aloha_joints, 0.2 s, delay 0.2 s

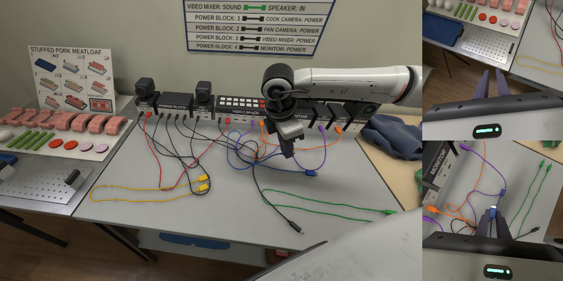R joints 97 63 -102 114 -99 104 154, 388 -387 101, -10 -38 -92, -97 23 1, 19. L joints 91 86 -84 129 -107 74 45, 452 360 166, 50 0 -87, 0 -100 0, 20. Torso joints 393. Base. Head -22 45. Camera 145 -30 505, 66 -26 -71, -37 -93 0
[1.586, 1.502, -1.464, 2.251, -1.859, 1.284, 0.785, 0.15, 1.701, 1.093, -1.788, 1.987, -1.728, 1.820, 2.680, 0.15, 0.393, 0.000, 0.000, 0.000, -0.377, 0.784]

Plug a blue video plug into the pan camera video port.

[1.589, 1.502, -1.461, 2.250, -1.852, 1.288, 0.782, 0.15, 1.691, 0.822, -1.767, 1.804, -1.813, 1.718, 2.298, 0.00, 0.391, 0.000, 0.000, 0.000, -0.375, 0.784]
